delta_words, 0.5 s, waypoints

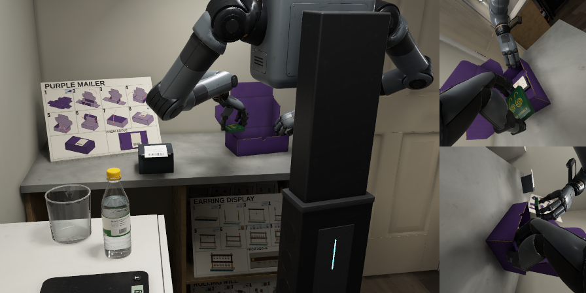R 272 549 1747, -21 79 58, -94 0 -33, 4, tips 18 38 122, 25 58 123, 6 59 122, -14 58 121. L 59 489 1674, -9 96 27, -87 6 -48, 66, tips 17 -7 124, 27 -89 125, 6 -90 125, -16 -85 121. Base. Camera 1457, 1 33 95, 100 -2 0

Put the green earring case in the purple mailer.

R right 1 down 2 tipaway 0 close 4t505524489i499482492m500494498r500503502 L right 90 down 25 away 57 tipnear 1 cw 8 close 15t501487500i499508500m500504500r500500500 B500500500
